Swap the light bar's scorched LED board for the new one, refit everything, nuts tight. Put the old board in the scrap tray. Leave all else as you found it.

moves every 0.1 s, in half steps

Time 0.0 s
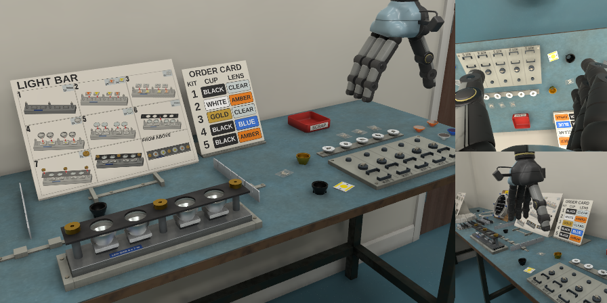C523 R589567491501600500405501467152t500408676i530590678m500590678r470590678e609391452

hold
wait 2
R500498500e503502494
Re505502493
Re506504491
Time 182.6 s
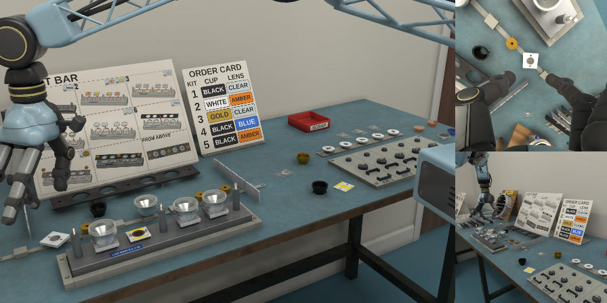C523 R409597440499600498471498404051t500461676i530625657m500536678r470625657e521500443

R531484495500486498500
R517496497500492500500
hold
R500500500
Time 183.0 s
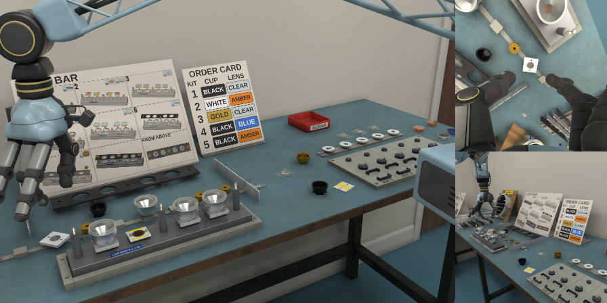C523 R413596439499600498476498403051t500462676i530625657m500536678r470625657e524495445

hold
Rt500498501m500503501
Rt500485505m500516504
Rt500465505m500535504
Rt500453500m500544500
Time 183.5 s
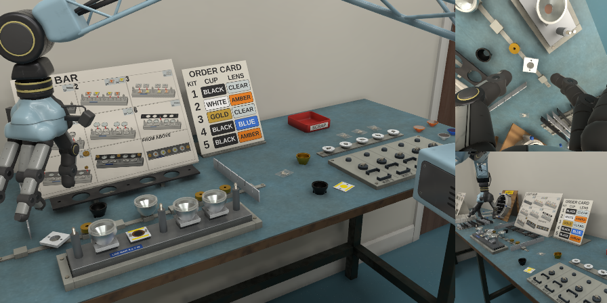C523 R413596439499600498476498403079t500449680i530625657m500551682r470625657e524496445

Rm500539496
Rm500524496
Rt500486496
hold
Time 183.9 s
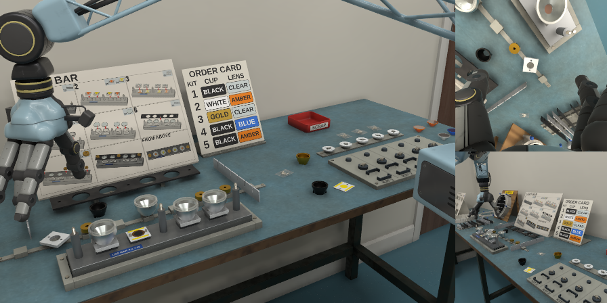C523 R413596439499600498476498403152t500412678i530625657m500590678r470625657e524496445

Rt500495498
R508500499500496500500t500502499m500496500
R519500497500490500500t500507500m500493500
R531498495500484500500t500509500m500490500
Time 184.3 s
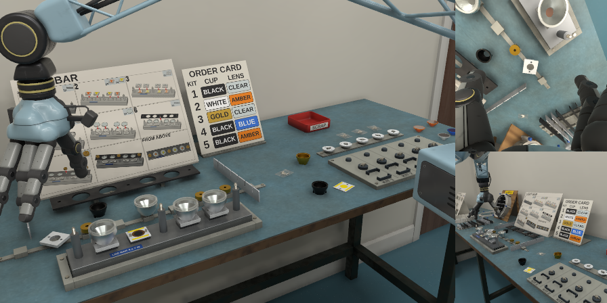C523 R414596439499600498479498402152t500411676i530625657m500586679r470625657e525494446

R540498492500480500500t500510499m500490499
R546498493500476500500t500510499m500490499
R552498492500472500500t500508499m500490499
R558498491500470498500t500507500m500490500
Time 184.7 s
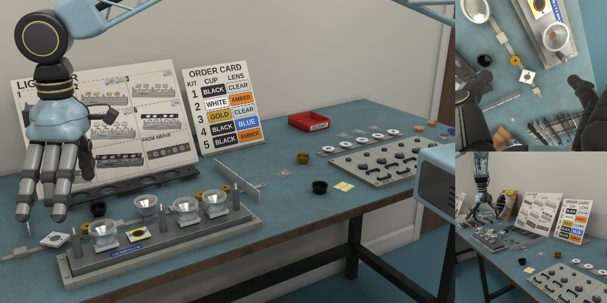C523 R424596437500600499497499400127t500423676i530625657m500573678r470625657e532487451

R558498489500470498500t500506500m500489500
R556498491500470500500t500507500m500489500
R556500491500470500500t500507500m500488500
R556498491500470500500t500508500m500489500e535476524
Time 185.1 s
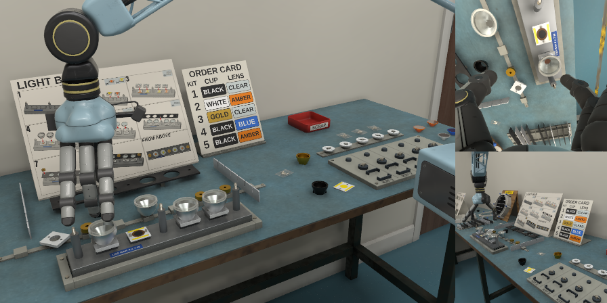C523 R436596435500600499520499402107t500430676i530625657m500560678r470625657e540480455

R552498490500472500500t500508500m500488500e533480524
R548500494500476498500t500509500m500488498e527484519
R540504492500478498500t500509500m500488493
R535512494500482500500t500509500m500489488
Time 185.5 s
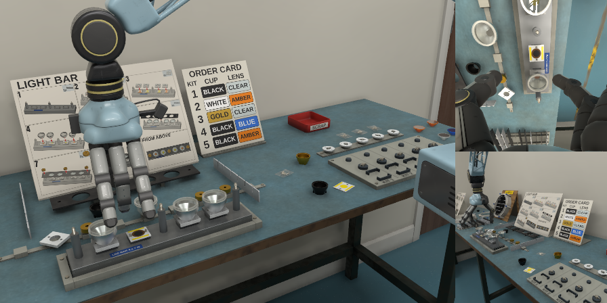C523 R446597433500600500538500408083t500439676i530625657m500545675r470625657e546475459

R529520495500484500500t500509500m500490485
R523526498500488500500t500509500m500496493
R512534498t500509497m500496494
R508538499500498498500t500510491m500497497
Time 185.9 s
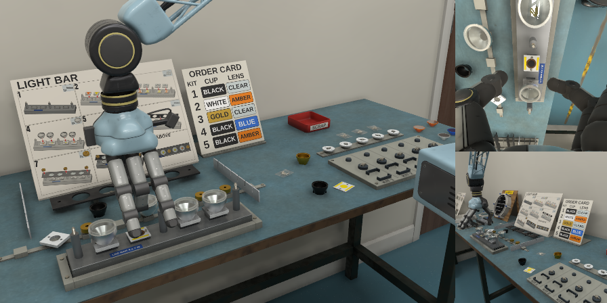C523 R451602432500600500546500411063t500449676i530625657m500536663r470625657e547476461

R502538500t500511487
R500532500t500511484
R500526500t500508493m500497499
R502522500t500504502i500496504m500491497r500497502
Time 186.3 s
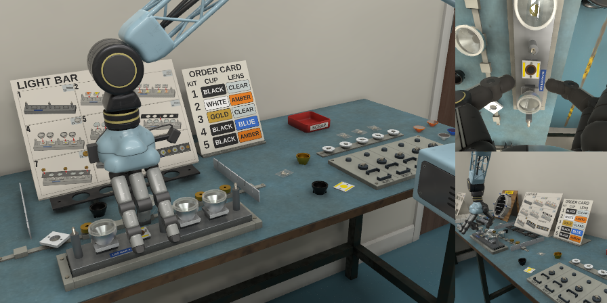C523 R451609432501600500546500411046t500463660i530625657m500533660r470625657e545480461

R500520500t500497502i500499500m500500501r500499500
R500514500t500500497i500500499m500502501r500501499
R500510500t500502496i500502498m500503501
Rt500502496m500502500
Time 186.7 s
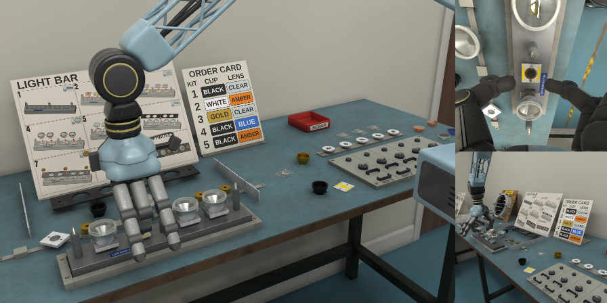C523 R451613432501600500546500411044t500464659i530624657m500531660r470625657e544481461

R500502500
hold
hold
R502514500
R502528498
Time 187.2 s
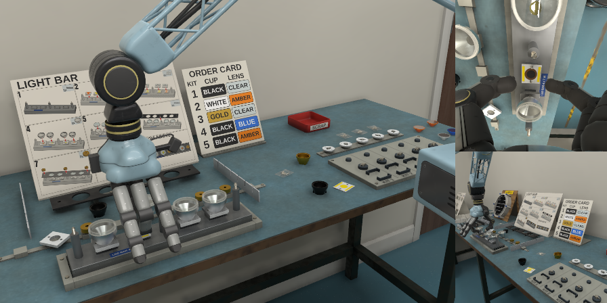C523 R451614432500600500546500411044t500465658i530625657m500532660r470625656e543482462

R502530498
R500520500
R502510500
hold
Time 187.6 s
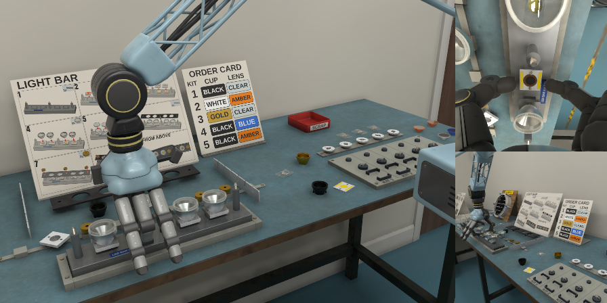C523 R452619432501600500546500411044t500465658i530625657m500532660r470625656e542484462

R500500500
hold
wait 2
Rt500505500m500497500
Rt500507500m500495500
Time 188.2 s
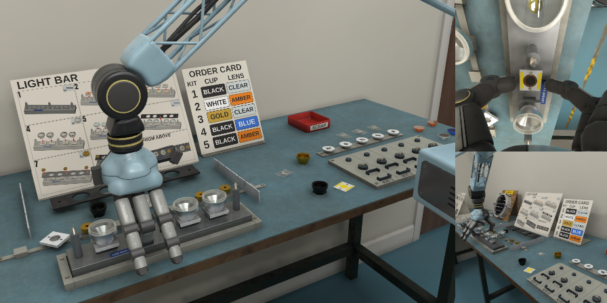C523 R451619432500600500546500411043t500466658i530625657m500532660r470625656e542485462

hold
Rm500495500
Rt500503500m500495500
Rm500495500
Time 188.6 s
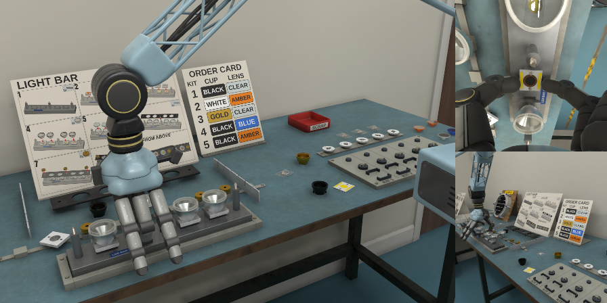C523 R451619432500600500546500411031t500472658i530625657m500526660r470625656e542485462

Rt500503500m500495500
Rt500499500m500499500
Rt500500499i500498502m500497499r500498502
Rt500501498i500493506m500495497r500493506
R502496500i500493506m500496498r500493506
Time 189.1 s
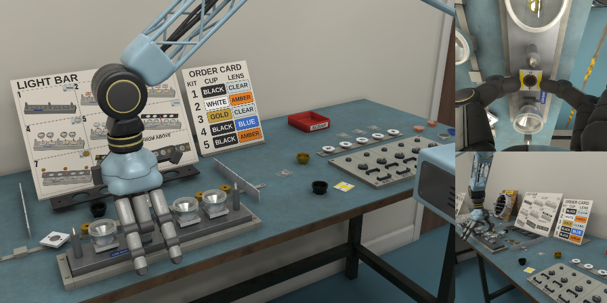C523 R451619432500600500546500411028t500472658i530623659m500523660r470623658e542485462

R500490500t500503499i500492506m500495498r500492506
R500484500i500492506r500492506e507496505
R500482500i500492506r500492506
R502486502i500492505r500492505
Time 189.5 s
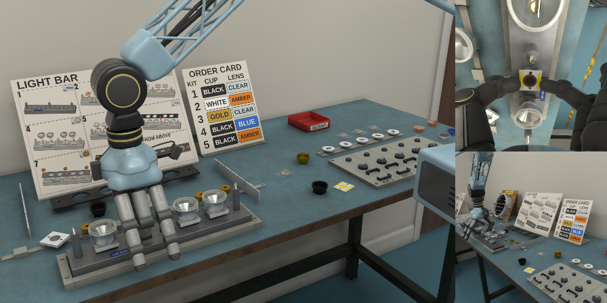C523 R452616432500600500546500411028t500472658i530613666m500523660r470613666e543483462

Ri500492505r500492505
Ri500493504r500493505
Ri500492504r500492504
hold
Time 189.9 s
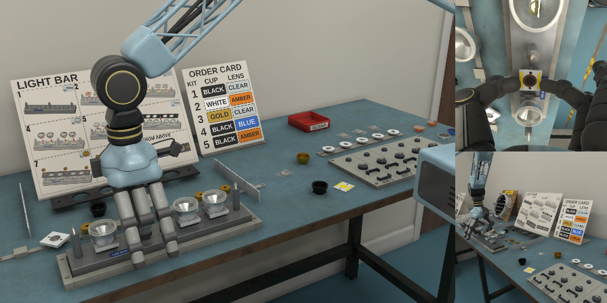C523 R452616432500600500546500411028t500472658i530604672m500523660r470604672e543483462

R500486498r500498501
R500464500r500499500
R507438507
R517418519500502500500
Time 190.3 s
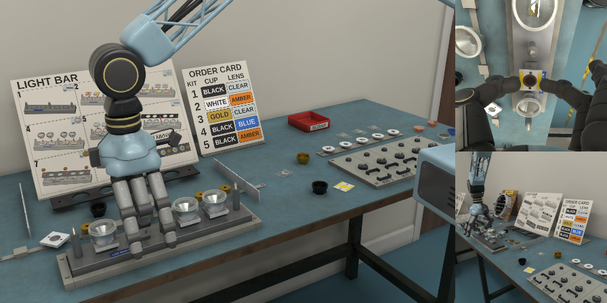C523 R452609433500600500546500411028t500472658i530600673m500523660r470600673e546479462

R534426542498506500500
R556454568498510500500
R569482586496512497500e574474545
R574496591496514497500e573484548
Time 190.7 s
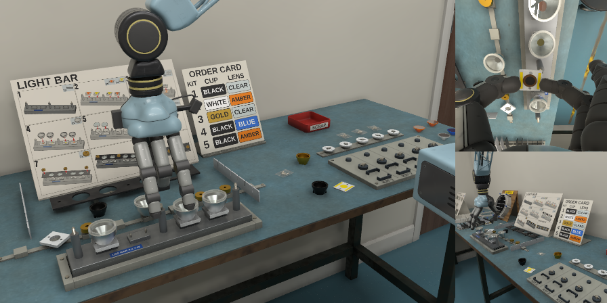C523 R463598445500600499541499409028t500472658i530600673m500523660r470600673e559469467

R574500591496514497500
R574500591498514498500
R574500591498514498500
R574500591498512500500
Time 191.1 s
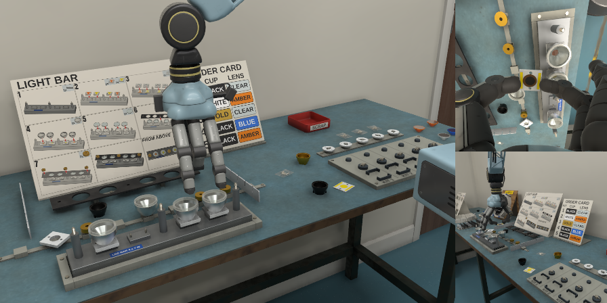C523 R479598464501600497531497405028t500472658i530600673m500523660r470600673e575466475

R574500591496512499500
R575498589496514497500
R575500589498514498500e568498529
R574500591498514498500
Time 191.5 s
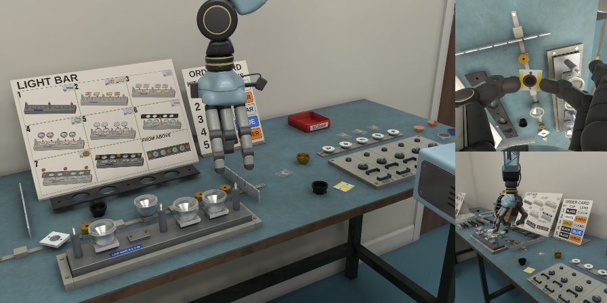C523 R495598483501600495521495402028t500472658i530600673m500523660r470600673e590464481

R574500591498514500500
R574500591498512500500
R575500589498512500500
R574500591498514498500
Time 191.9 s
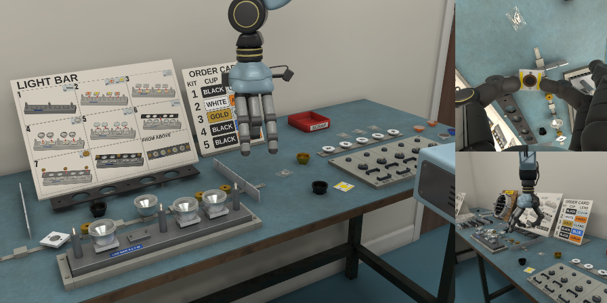C523 R511598502500600493512493401028t500472658i530600673m500523660r470600673e605465486

R574500591498514498500
R572500591498514500500
R570500594498514500500
R563500599498514500500e549528524
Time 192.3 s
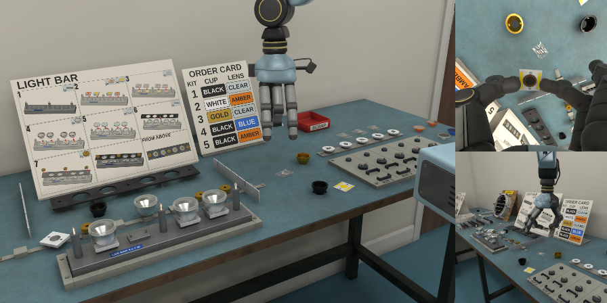C523 R527598522500600491501491400028t500472658i530600673m500523660r470600673e617467489

R554502602498514500500e540536527
R547502607498512500500
R541500608498512500500
R541500608498514500500
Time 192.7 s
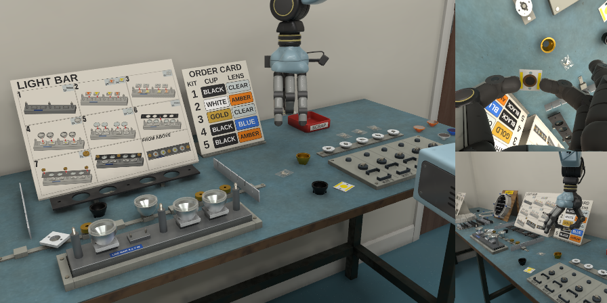C523 R538598544499599489492489401028t500472658i530600673m500523660r470600673e624475495

R543502610498514500500
R541502610500514500500
R539500608500514500500
R541500608500514500500
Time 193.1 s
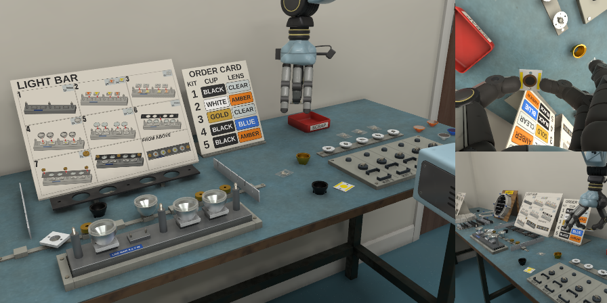C523 R547598567497599487482486403028t500472658i530600673m500523660r470600673e624486501

R541502608500512500500
R539504606500512500500
R534516591500512500500
R526540567500508498500
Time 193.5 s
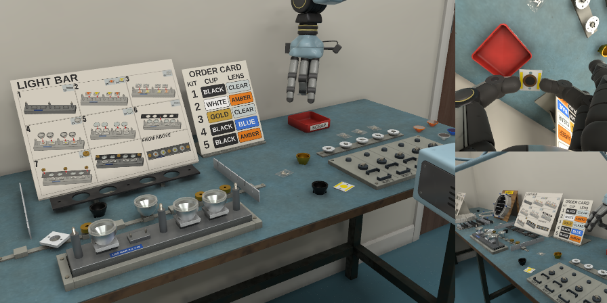C523 R556599589496599485473484405028t500472658i530600673m500523660r470600673e621501506

R514554539502504498500
R504554515
R500536502502502500500
R498518500
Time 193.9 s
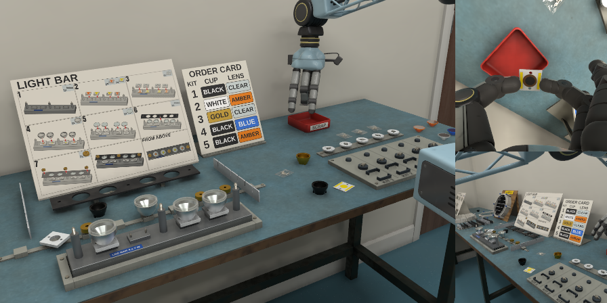C523 R558609594496599485471485406028t500472658i530600673m500523660r470600673e618510509

hold
hold
hold
R510518502e514512502
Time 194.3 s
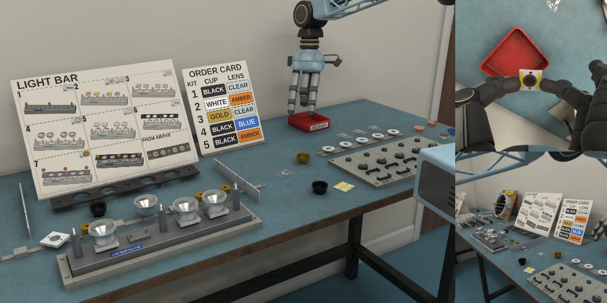C523 R558610594496599486471485406028t500472658i530600673m500523660r470600673e618510509

R520536503
R520550503
R510548502
R502544500
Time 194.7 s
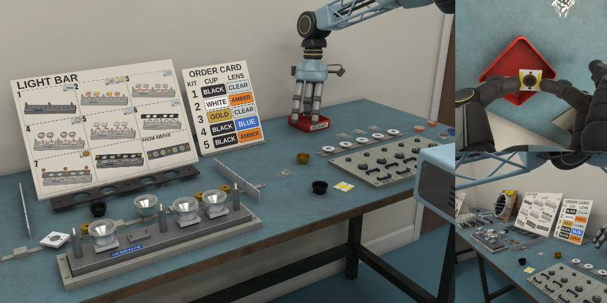C523 R561619595496599485471485406028t500472658i530600673m500523660r470600673e620516510

R502534502
R502524500
R500516498
hold
